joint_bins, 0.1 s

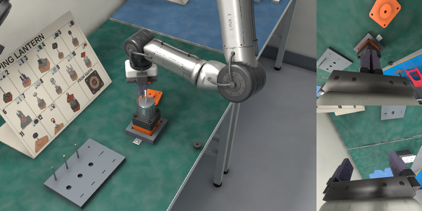R joints 47 16 -37 86 41 -115 38, 576 -150 359, 0 0 -100, 0 100 0, 94. L joints 26 28 -100 122 21 -91 133, 148 59 134, 1 0 -100, -55 83 0, 4. Torso joints 587. Base. Camera 1008 584 1046, -63 -34 -70, -47 88 -1

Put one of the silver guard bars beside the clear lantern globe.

128 128 128 128 128 128 128 255 128 128 128 128 128 128 128 40 128 128 128 128
